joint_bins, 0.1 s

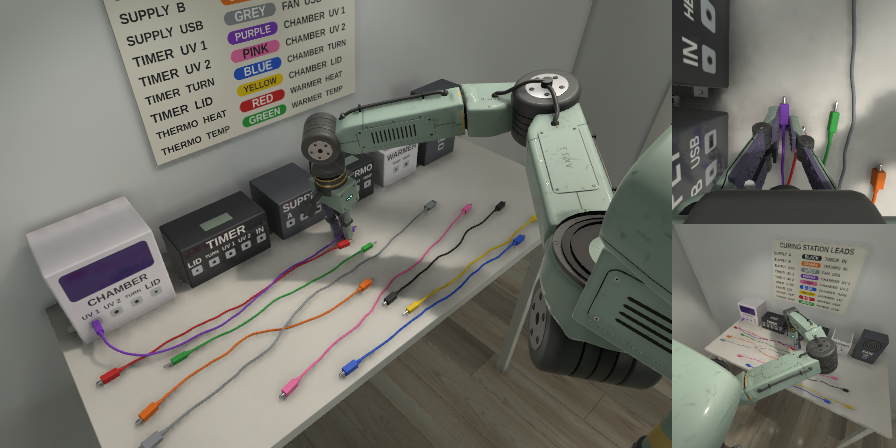R joints 53 104 -100 102 93 -85 132, 738 -79 22, 2 -21 -98, -100 -9 0, 11. Torso joints 591. Base. Camera 156 394 647, 61 -48 -63, -63 -77 -3

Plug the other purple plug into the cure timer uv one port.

128 131 133 129 131 124 123 0 128 128 128 128
